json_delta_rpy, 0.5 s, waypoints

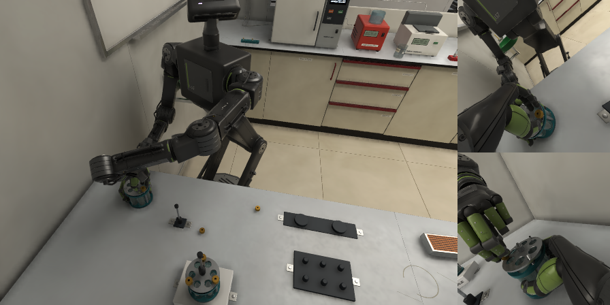R 514 86 37, 30 88 -37, 95 -27 14, 72, tips 15 10 125, 21 103 125, 4 90 126, -13 93 122, -27 93 108. L 508 123 107, 0 0 -100, 87 49 0, 22, tips 15 -28 124, 24 -65 125, 6 -65 125, -10 -42 59, -22 -41 53. Base. Camera 726 740 824, -54 -49 -69, -68 73 1

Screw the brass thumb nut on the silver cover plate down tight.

{"right": {"position": {"x": 0.1, "y": 0.3, "z": -0.8}, "rotation": {"roll": -0.4, "pitch": -0.4, "yaw": 0.0}, "grip": 0.59, "thumb": {"thumb_x": -2.5, "thumb_y": 26.0, "thumb_z": -3.0}, "index": {"index_x": 1.5, "index_y": -11.3, "index_z": 3.2}, "middle": {"middle_x": -0.2, "middle_y": -8.5, "middle_z": -0.4}, "ring": {"ring_x": 0.3, "ring_y": -3.5, "ring_z": 0.5}, "little": {"little_x": 0.1, "little_y": 0.1, "little_z": 0.0}}, "left": {"position": {"x": 0.6, "y": 1.2, "z": 1.5}, "rotation": {"roll": -0.5, "pitch": 0.4, "yaw": 63.5}, "grip": 0.25, "thumb": {"thumb_x": 0.1, "thumb_y": 0.7, "thumb_z": 0.2}, "index": {"index_x": -0.5, "index_y": -0.7, "index_z": 0.0}, "middle": {"middle_x": 1.0, "middle_y": -1.3, "middle_z": 0.0}, "ring": {"ring_x": 0.0, "ring_y": 0.8, "ring_z": 6.0}, "little": {"little_x": 0.4, "little_y": 1.0, "little_z": 4.9}}, "base": {"forward": -0.1, "left": 0.1, "turn_left": 0.0}}
